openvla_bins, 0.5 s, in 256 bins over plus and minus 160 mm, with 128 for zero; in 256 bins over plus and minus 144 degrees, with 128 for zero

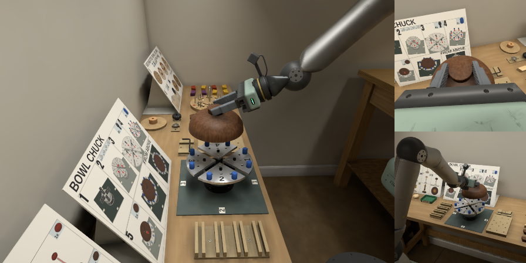R 57 -71 716, -88 32 35, 16 -51 85, 49. Base. Camera 556, -2 -87 -50

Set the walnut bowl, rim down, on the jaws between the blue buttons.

138 183 134 128 127 127 81 128 128 128
